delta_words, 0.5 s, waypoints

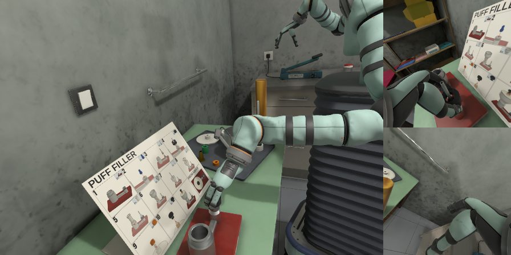R 478 91 1164, 0 100 0, -74 0 68, 81, tips 13 -10 103, 18 89 104, 3 90 105. L 3 384 444, -38 91 18, 43 0 90, 37, tips 13 -13 105, 17 -62 105, 3 -63 106. Base. Camera 489, -5 38 92, 99 13 0

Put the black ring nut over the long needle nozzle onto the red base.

R right 0t500500500 L down 26 close 15t499489498i500506499m501505499 B500500500
